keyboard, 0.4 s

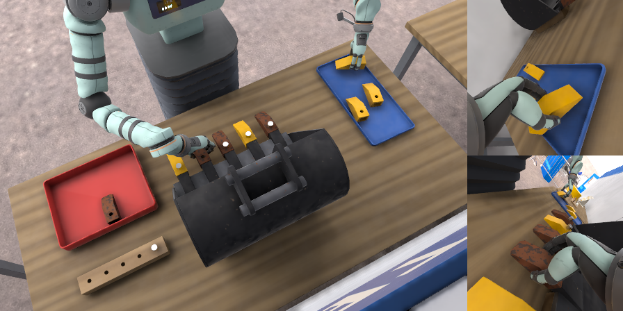R -148 987 497, -1 100 0, 89 0 45, 35, tips 13 15 105, 20 62 105, 5 62 105. L 388 1009 864, -1 100 0, 4 0 100, 33, tips 13 -14 104, 18 -59 105, 4 -60 106. Base. Camera 1051, -4 90 44, 100 4 0

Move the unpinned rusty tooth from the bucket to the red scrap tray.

R> x17 thumb 1 11 -4 index 0 -7 -1 middle -1 -7 -2 L> a47 r47 s26 e6 x15
